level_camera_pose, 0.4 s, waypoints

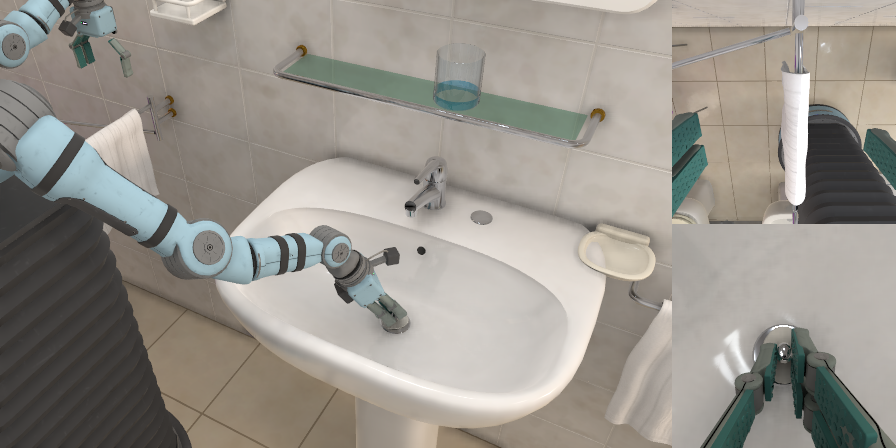R 82 910 838, 50 86 14, 27 0 -96, 11. L -543 638 1348, 0 100 0, 87 0 -49, 120. Camera 1643, -2 64 77, 100 3 0
R521728459550586514527500404011 L364660587500600500587500451120

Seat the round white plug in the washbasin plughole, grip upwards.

R520729459549586514527500404007
